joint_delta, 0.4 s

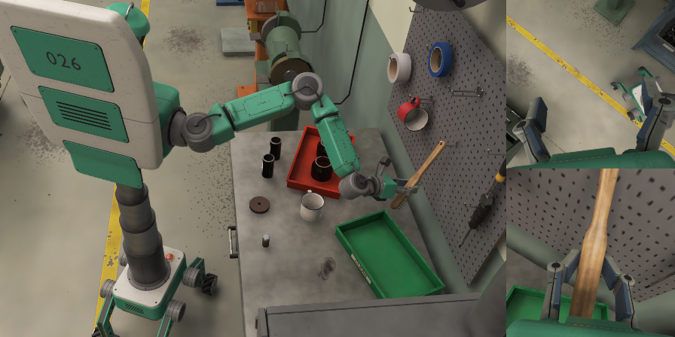R joints 114 47 -81 98 -25 77 -133, 139 -968 333, 54 -80 -27, -75 -60 28, 29. L joints 166 -6 -25 143 79 -28 69, 371 352 332, 41 -14 -90, -30 -95 1, 116. Torso joints 459. Base. Camera -1051 -792 1494, 67 20 -71, 31 -95 2

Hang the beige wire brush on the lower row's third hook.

R472559598427624519387471 L500500500500500500499500 B500500500
